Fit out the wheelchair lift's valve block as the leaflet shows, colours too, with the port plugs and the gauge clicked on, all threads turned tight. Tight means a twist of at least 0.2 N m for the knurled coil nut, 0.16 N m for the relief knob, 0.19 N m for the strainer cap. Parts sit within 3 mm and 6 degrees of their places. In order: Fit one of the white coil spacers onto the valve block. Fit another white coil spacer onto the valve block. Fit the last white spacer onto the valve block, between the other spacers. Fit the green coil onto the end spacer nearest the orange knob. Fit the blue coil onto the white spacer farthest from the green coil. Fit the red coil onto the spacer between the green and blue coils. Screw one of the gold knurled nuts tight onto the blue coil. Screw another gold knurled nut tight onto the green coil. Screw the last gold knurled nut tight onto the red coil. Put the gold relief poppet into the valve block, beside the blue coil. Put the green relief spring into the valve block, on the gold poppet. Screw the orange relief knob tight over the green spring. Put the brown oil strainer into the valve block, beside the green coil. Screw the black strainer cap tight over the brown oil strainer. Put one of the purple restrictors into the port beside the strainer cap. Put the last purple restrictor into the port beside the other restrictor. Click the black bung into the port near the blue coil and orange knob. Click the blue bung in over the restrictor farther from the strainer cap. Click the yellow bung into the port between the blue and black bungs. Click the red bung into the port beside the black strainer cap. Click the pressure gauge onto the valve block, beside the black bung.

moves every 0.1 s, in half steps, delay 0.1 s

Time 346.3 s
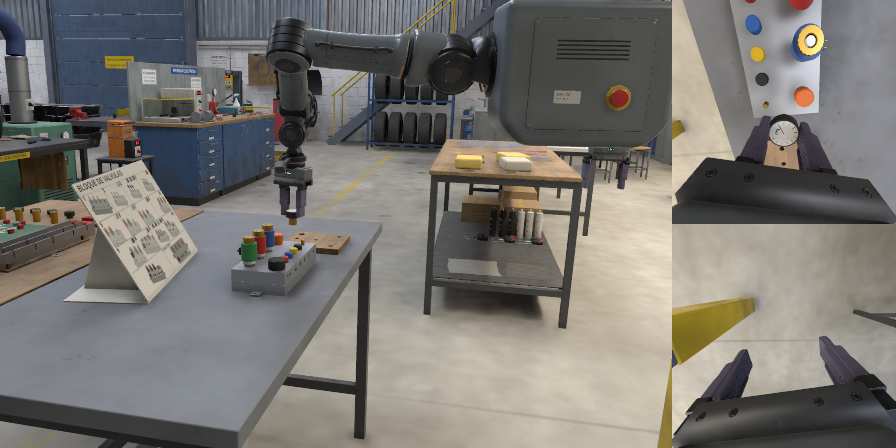C513 R701573687500600500400500504094e741479631 L475589641499600500408499540038e478482579

L527526483501450497500
L512532492500474500500
L504530498500492500500
L500520500
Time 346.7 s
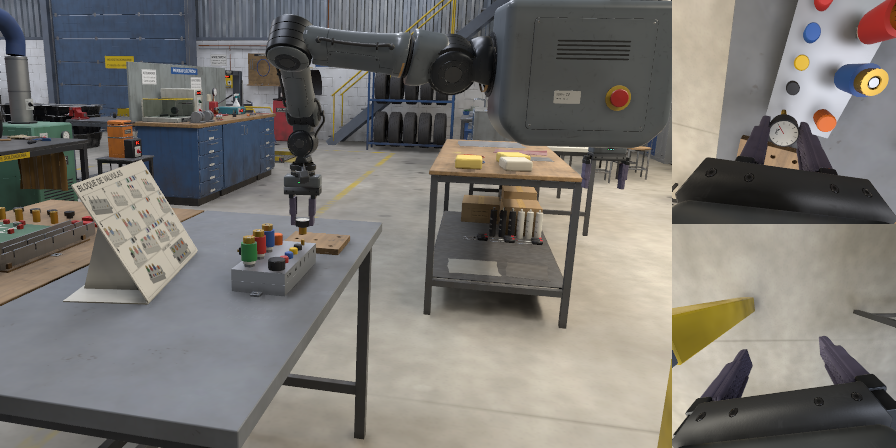C513 R701573687500600500400500504094e741479631 L481594638500600500400500509038e478480578

L500508500500500500500
hold
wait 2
L498504501
L498508501
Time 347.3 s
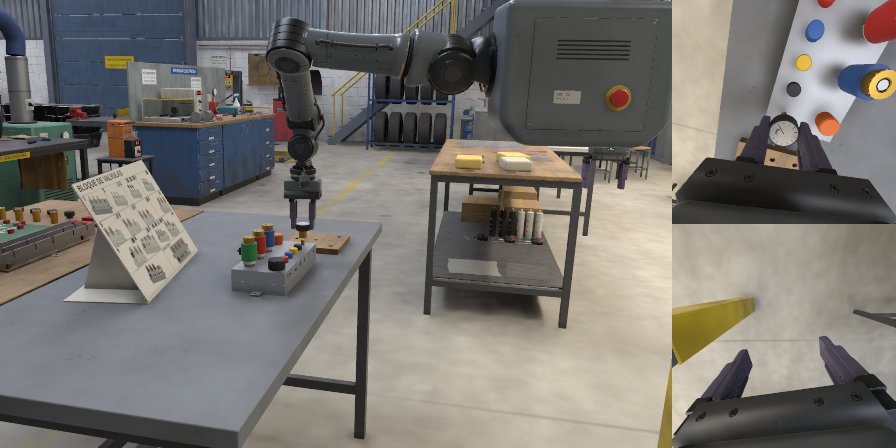C513 R701573687500600500400500504094e741479631 L481596638500600500400500509038e478482579

L500512500
L500514500
L500520500
L500524500
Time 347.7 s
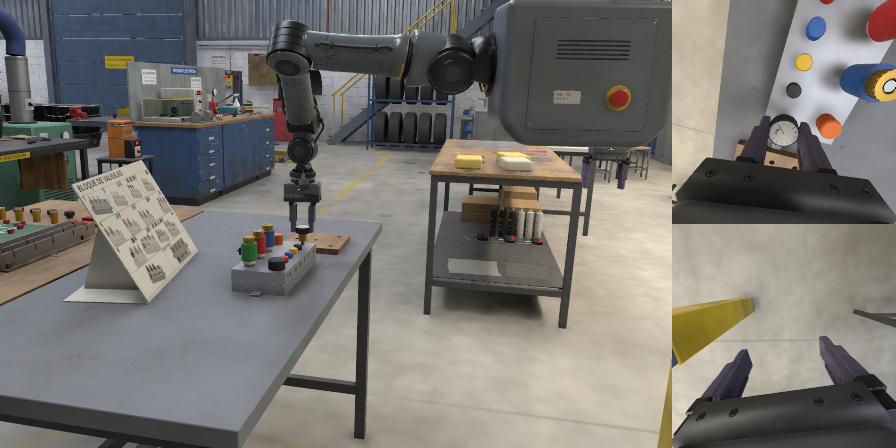C513 R701573687500600500400500504094e741479631 L481599637500600500400500509038e478484579

L500520500
L500516500
L498516501
hold
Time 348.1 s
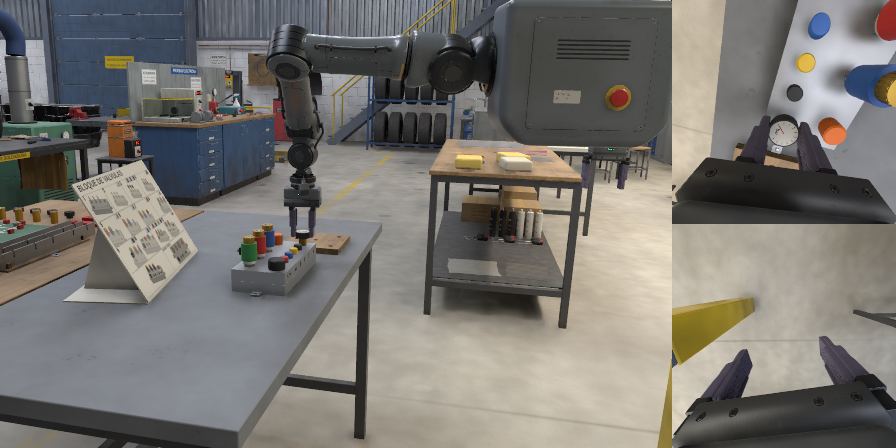C513 R701573687500600500400500504094e741479631 L481601637500600500400500509038e478485580

L498506501
L500496500
hold
L498494501
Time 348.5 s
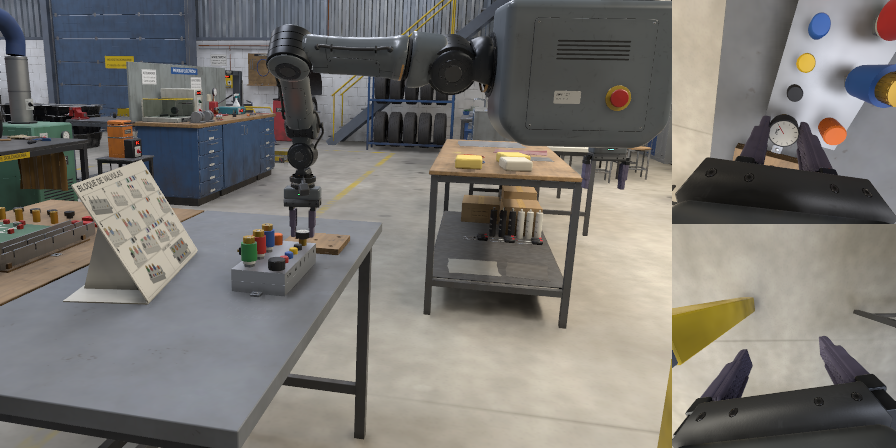C513 R701573687500600500400500504094e741479631 L481601637500600500400500509038e478485580

hold
hold
L500500500
hold
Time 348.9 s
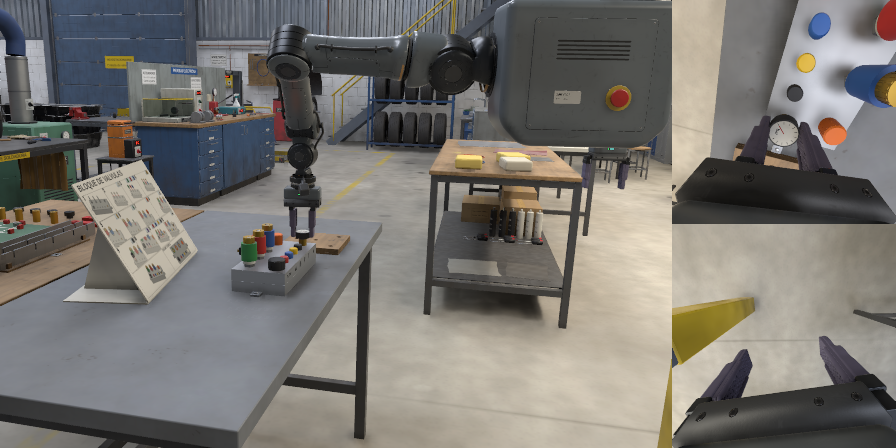C513 R701573687500600500400500504094e741479631 L481601637500600500400500509038e478485580

hold
hold
L500500500500500500510
hold
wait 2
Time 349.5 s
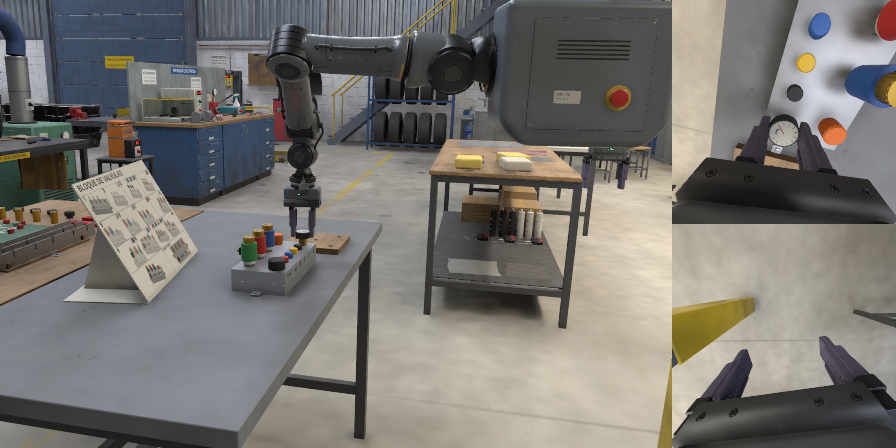C513 R701573687500600500400500504094e741479631 L481601637501600500400501509045e478485580

L500490500
L498464501
L499434498
L504410494
